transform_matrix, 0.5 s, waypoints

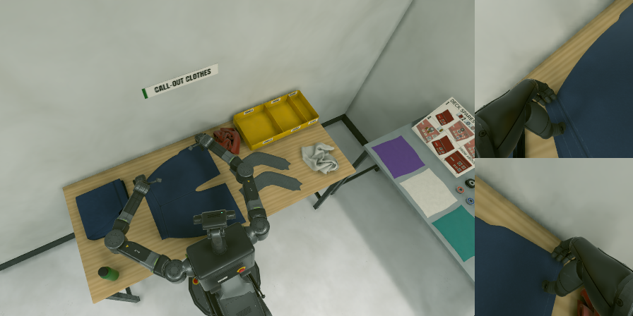R 764 -195 18, 0 0 -100, 100 0 0, 52, tips 15 13 125, 21 80 125, 4 80 125, -12 81 122, -28 83 109. L 650 218 19, 0 0 -100, -100 0 0, 52, tips 15 -13 124, 21 -80 125, 4 -80 125, -12 -81 122, -28 -83 109. Base. Camera -203 101 1736, 40 -24 -88, -46 -89 4
right matrix: 0.000 1.000 -0.003 0.764 1.000 0.000 0.000 -0.195 0.000 -0.003 -1.000 0.018; gripper: 0.052; thumb: 0.015 0.013 0.125; index: 0.021 0.080 0.125; middle: 0.004 0.080 0.125; ring: -0.012 0.081 0.122; little: -0.028 0.083 0.109
left matrix: 0.000 -1.000 -0.004 0.650 -1.000 0.000 -0.001 0.218 0.001 0.004 -1.000 0.019; gripper: 0.052; thumb: 0.015 -0.013 0.124; index: 0.021 -0.080 0.125; middle: 0.004 -0.080 0.125; ring: -0.012 -0.081 0.122; little: -0.028 -0.083 0.109
base: 0.000 0.000 0.000

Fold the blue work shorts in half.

right matrix: 0.000 1.000 -0.003 0.764 1.000 0.000 0.001 -0.195 0.001 -0.003 -1.000 0.014; gripper: 0.051; thumb: 0.015 0.014 0.125; ring: -0.012 0.080 0.122; little: -0.028 0.082 0.109
left matrix: 0.000 -1.000 -0.003 0.650 -1.000 0.000 -0.001 0.218 0.001 0.003 -1.000 0.013; gripper: 0.051; thumb: 0.015 -0.014 0.124; middle: 0.004 -0.079 0.125; ring: -0.012 -0.080 0.122; little: -0.028 -0.082 0.109
